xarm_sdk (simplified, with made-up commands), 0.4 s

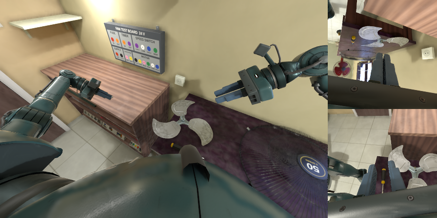R 419 -113 1139, 0 77 -64, 100 0 0, 24. L 510 420 957, 13 -79 -60, 99 3 17, 2. Base. Head 11 49. Camera 106 16 1394, 65 13 -75, 20 -98 0
right.set_servo_cartesian([419.1, -113.1, 1139.2, -180.0, -50.3, 90.2])
right.set_gripper_position(184)
left.set_servo_cartesian([510.0, 419.9, 957.1, 164.6, 51.2, 79.8])
left.set_gripper_position(16)
base.move(0.0, 0.0, 0.0)
head.move(11.5, 48.7)

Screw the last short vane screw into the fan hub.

right.set_servo_cartesian([419.0, -113.1, 1139.3, -180.0, -50.4, 90.2])
left.set_servo_cartesian([510.1, 419.7, 957.2, 164.7, 51.1, 79.9])
left.set_gripper_position(0)
base.move(0.5, 7.8, 4.1)
head.move(11.5, 48.5)
